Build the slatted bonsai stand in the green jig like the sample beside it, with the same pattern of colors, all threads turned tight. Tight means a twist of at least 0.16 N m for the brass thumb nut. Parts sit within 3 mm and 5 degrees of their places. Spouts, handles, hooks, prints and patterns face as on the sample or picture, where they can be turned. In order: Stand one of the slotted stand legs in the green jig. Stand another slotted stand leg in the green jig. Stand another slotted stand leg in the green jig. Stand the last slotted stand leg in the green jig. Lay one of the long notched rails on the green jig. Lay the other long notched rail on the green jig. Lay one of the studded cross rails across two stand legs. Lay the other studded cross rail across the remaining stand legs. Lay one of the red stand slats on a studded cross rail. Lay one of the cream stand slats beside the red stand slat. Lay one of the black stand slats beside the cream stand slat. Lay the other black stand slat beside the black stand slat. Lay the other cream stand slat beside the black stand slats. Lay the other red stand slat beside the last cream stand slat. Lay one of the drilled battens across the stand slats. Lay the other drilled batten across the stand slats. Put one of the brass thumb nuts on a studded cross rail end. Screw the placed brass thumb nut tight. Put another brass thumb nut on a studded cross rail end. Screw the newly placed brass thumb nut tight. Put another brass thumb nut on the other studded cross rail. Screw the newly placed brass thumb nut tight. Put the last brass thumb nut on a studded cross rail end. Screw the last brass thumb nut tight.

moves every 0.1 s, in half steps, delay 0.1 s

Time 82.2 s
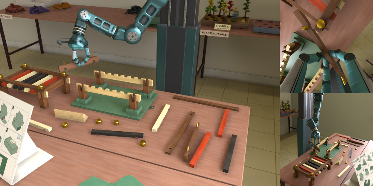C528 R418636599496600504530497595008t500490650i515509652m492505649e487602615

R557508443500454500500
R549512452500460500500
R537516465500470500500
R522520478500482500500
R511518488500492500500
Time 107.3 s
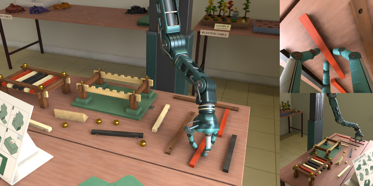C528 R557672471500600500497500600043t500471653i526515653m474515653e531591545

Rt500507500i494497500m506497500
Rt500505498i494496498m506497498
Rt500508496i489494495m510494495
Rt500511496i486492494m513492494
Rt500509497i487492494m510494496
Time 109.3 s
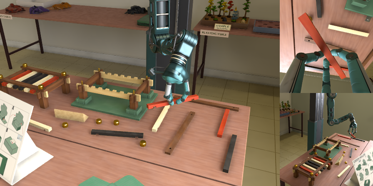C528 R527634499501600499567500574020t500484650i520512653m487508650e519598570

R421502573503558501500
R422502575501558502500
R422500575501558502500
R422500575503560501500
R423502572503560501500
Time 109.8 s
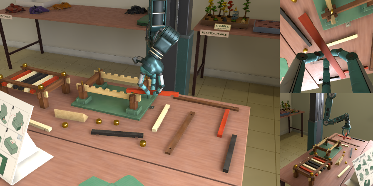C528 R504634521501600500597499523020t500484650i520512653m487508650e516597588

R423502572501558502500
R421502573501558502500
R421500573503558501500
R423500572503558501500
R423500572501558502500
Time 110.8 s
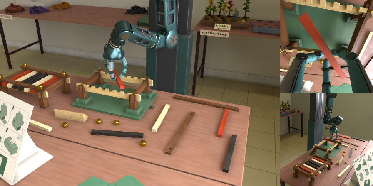C528 R464634558501600499569498427020t500484650i520511653m487508650e528597584

R421506573503558501500
R423510572503556501500
R429516564503550501500
R440524554503542501500
R460532537503528501500
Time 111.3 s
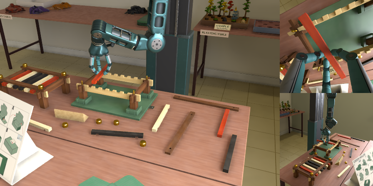C528 R445637577500600499525499403020t500484650i520512653m487508650e512598574

R479532520503516501500
R492520507
hold
hold
R500500500
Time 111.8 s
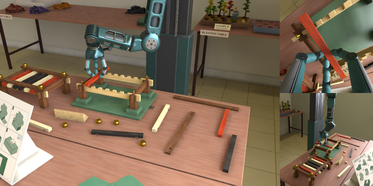C528 R440643581500600500514500401020t500484650i520512653m487508650e507597574

R500506500499500498500
R501510502
R501508502
R502506499
R500506500
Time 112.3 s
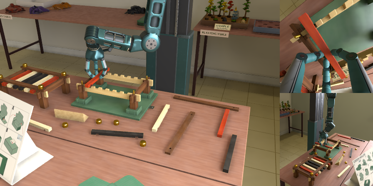C528 R440644581501600500514500401020t500484650i520512653m487508650e507597574

R500508500
R500508500
R500508500
R500508500
R500508500
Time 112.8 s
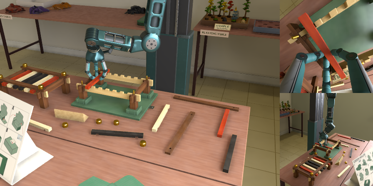C528 R440647581501600500515500401019t500485650i520512653m487508650e507598574

R500508500
R500510500
hold
R500502500
hold
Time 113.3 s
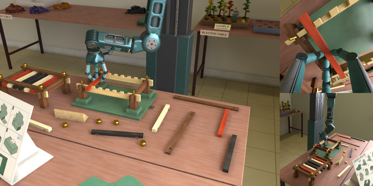C528 R440649581501600500515500401019t500485650i520512653m487508650e507598574

hold
R502500499t500503499i488493495m505497498
R504498499t500497501i494496497m499501500
R504496499t500491502i501500499m492504502
R506496498t500489502i503502500m490506502
Rt500491501i503502500m491505502
R502500499m493504501
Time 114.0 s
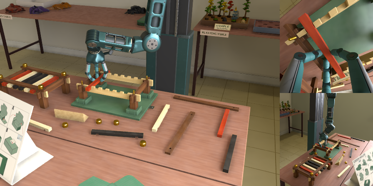C528 R441648581500600500514500401030t500477652i521512652m481511652e508598574

Rt500499500m498501501
hold
R500496500t500501500m502499500
R500474500
R499448498
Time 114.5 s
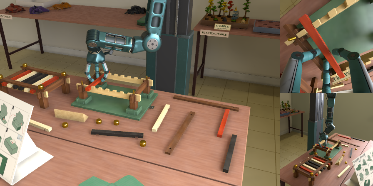C528 R441647581501600500515500401038t500473652i523514653m476514653e508598574

R497418497499498503500
R491396492499494504500
R484390484501488516500
R474396473503478527500
R459408459503466520500
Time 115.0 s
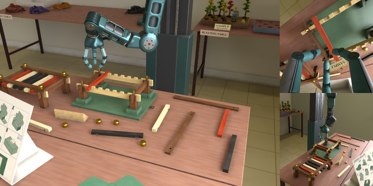C528 R439625579494600500519501402037t500473652i523514653m477513653e504597573

R441422444503456509500
R424446430503448497500
R413472422506444485500
R408488419506444481500
R409496417506444479500
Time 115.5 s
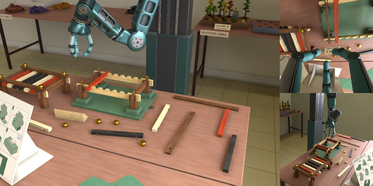C528 R422607563490599499558505418037t500473652i523514653m477513653e487592565

R411498416504446486500
R413500415501448496500
R413500417498448501500
R411502418497450503500
R411502418497452503500
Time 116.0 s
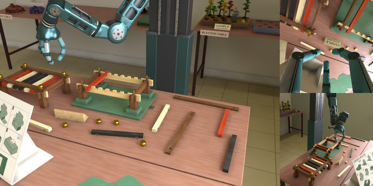C528 R398607540502600501590499457037t500473652i523514653m477513653e467579555

R416502420497456503500
R427502432497462503500
R439502442497468503500
R454500458499476503500
R469500470499484503500
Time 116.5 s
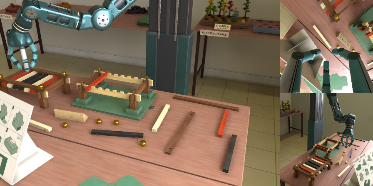C528 R377607520501600501600499495037t500473652i523514653m477513653e454562546

R484502484498492501500
hold
hold
hold
hold
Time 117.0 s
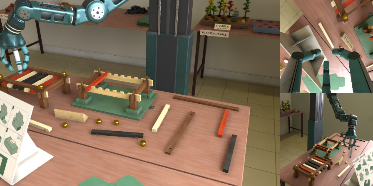C528 R373607516500600500600500502037t500473652i523514653m477513653e450556544

R500502500
R500506500
R500514500e503518501
R500526500e502532499
R502536499e500540500
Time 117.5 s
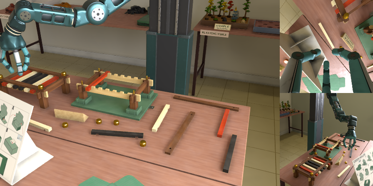C528 R373609516500600500600500502037t500473652i523514653m477513653e450557544

R499542498e502542499
R500552500e503546501
R500556500e503546501
R500550500e501544502
R500542500e500544500
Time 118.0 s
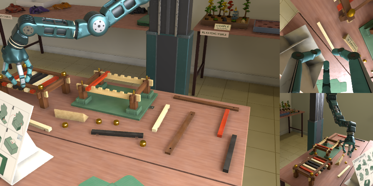C528 R373624516500600500600500502037t500473652i523514653m477513653e450572544

R500542500e500546500
R500544500e500546500
R500544500e500546500
R500542500e500546500
R500544500e502546499
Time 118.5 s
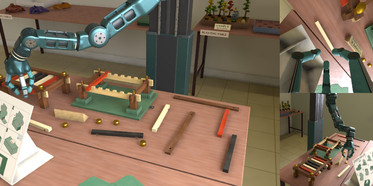C528 R373636516500600500600500502037t500473652i523514653m477513653e450584544

R500546500e500546500
R500546500e502546499
R500544500e500546500
R500544500e502546499
R500542500e502546499
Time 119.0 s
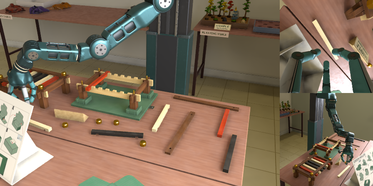C528 R373649516500600500600500502037t500473652i523514653m477513653e450596544

R500544500e502546499
R500542500e500546500
R502536499e500544500
R500526500e500536500
R500514500
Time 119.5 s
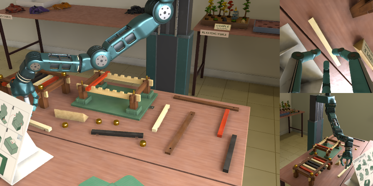C528 R373658516500600500600500502037t500473652i523514653m477513653e450606544

R500504500
hold
hold
hold
R500520500t500497500i502501500m498501500
R499538503
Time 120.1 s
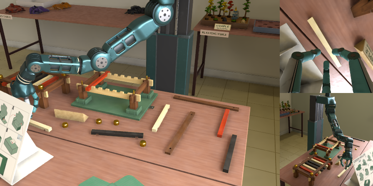C528 R373660516500600500600500502037t500473652i524514653m477513653e450609544

R499548503i502501500m498501500
R500548500
R500540500
R500526500
R500512500
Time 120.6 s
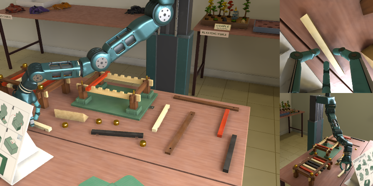C528 R373671517501600500600499502043t500470652i526515653m475515653e450608545

hold
hold
Rt500502500i497498500m503498500
Rt500508500i492496500m508496500
Rt500512500i490494500m510494500
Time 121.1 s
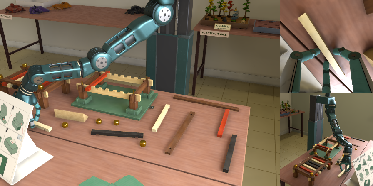C528 R373672517500600500600500502040t500471652i524514653m476514653e450609545

Rt500502500i497498499m503498499
Rt500504498i493496497m507496497
Rt500507496i488493494m511494494
Rt500509496i487492494m512493494
hold
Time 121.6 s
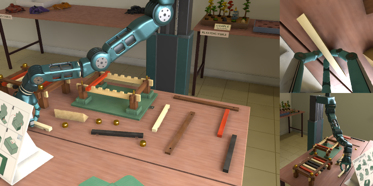C528 R373672517500600500600500502022t500481651i519511652m485509651e450609545

hold
R500498500
R500492500e503498501
R500482500e503486501
R500472500e503472501
